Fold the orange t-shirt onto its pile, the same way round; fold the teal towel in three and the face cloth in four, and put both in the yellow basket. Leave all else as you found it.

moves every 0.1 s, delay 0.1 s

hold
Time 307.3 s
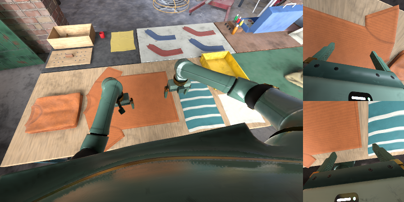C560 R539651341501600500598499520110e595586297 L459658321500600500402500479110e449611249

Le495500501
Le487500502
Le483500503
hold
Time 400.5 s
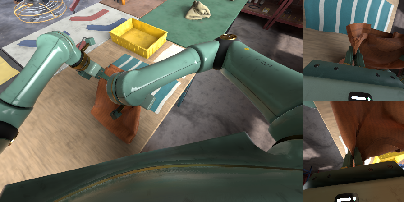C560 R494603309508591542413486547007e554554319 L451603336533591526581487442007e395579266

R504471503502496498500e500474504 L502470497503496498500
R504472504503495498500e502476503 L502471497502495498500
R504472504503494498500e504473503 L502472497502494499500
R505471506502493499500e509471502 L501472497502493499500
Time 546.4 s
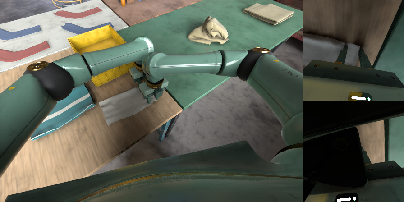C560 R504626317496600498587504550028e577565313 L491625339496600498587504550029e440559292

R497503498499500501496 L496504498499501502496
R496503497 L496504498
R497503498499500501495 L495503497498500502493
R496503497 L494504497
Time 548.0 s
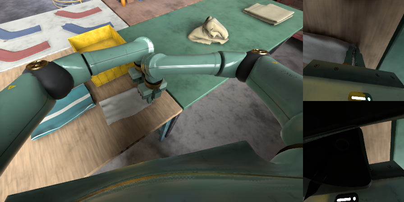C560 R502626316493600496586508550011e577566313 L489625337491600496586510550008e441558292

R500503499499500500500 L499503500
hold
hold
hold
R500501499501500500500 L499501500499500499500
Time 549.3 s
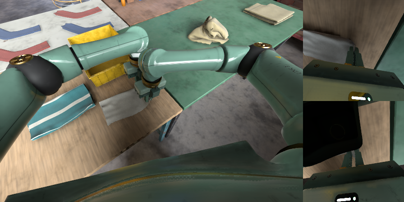C560 R498617314489599502586508550011e575561314 L485616335495599490587510549004e434554292

R484486490 L483486491
R482487489 L481487490500500499500
R481489488500500499500 L480488489500500498500
R480490487502500497500 L479490488501500497500
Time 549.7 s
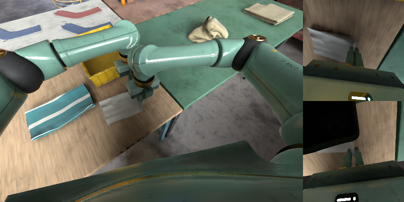C560 R490611310490599502586508550010e568557317 L478611331496599490587508549004e424551291

R479492487503500495500 L478492488502500496500
R478495486504500493500 L477494488504499494500
R478496486504501492500 L477496488504499492500
R478498486504501492500e458489496 L476499487505499491500
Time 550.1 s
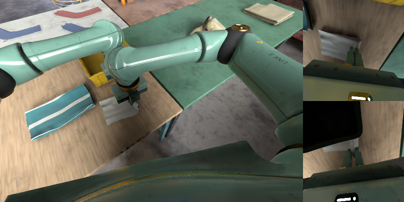C560 R481609305499600507587497550010e552551317 L469608326505600495587499550004e409552285

R478500486505501491500e456490492 L477500487505499490500
R479503486506501490500 L478503488505499490500
R479504487506501490500 L479504488505500490500
R481507488505500490500 L480507488506500490500
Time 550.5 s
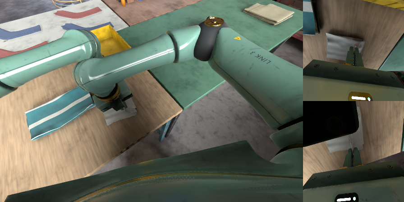C560 R473610299513598515586481548005e533546313 L460610321519598502585483550004e394557274

R482509489506500491500 L481508490506499489500
R483510490506501491490 L483510491505499490500
R485511490505501491500 L485512491505499491500
R488513492504501492500 L488513493505499492500
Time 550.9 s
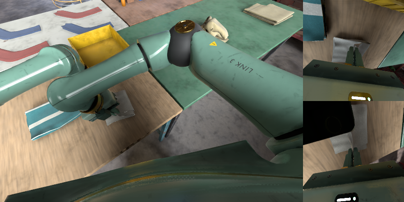C560 R465614295526594522583466545004e518545305 L453614317532594510581467549004e384563260

R490514493504500494500e479513482 L490514494504499493500
R493513494503500496500e488528486 L493513496503500494500
R495512496502500497500e496540487 L495512497502500496500
R497512498501500498500e500541488 L497511498501499497500
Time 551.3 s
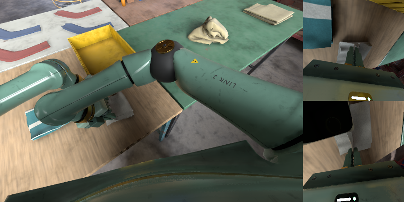C560 R462619293533591526580459543004e512555298 L449619315540591514578458547004e380567252

R499510499501500498500e501534488 L498509499501499498500
R500508499e502523492 L499507499
R501506499e501512495 L500505500
Re501506498
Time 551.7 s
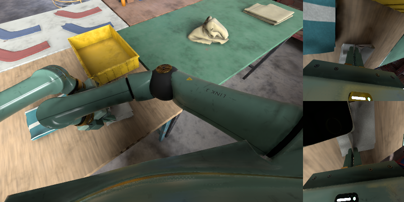C560 R461623293535590527580457542004e512565295 L449623314541590516576456547004e380568250

hold
hold
R500500500 L501499499
R500498500500501500510 L501498499501500501510
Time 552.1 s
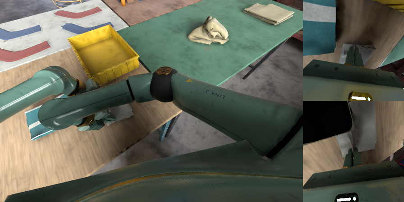C560 R461623293535590527580457542004e512566295 L449623314541590516576456547004e380569250

R500496500e500502499 L500496499
R500495500500500500514e501504499 L499495499500500501523
R499495499500500501500 L498494499
R499494498500500501510 L498494499499500501510
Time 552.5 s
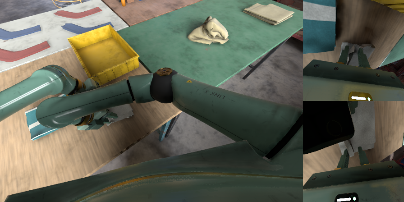C560 R461621293534590526580457542028e512566294 L448621314540590516577457547028e380568250

R499492498498500503500e503493507 L498492499498501503500
R499490497496499506500e508493511 L498490500497501506500
R500488498495499509500 L499488501495501509500
R502486498495499510500 L498486501495501510500
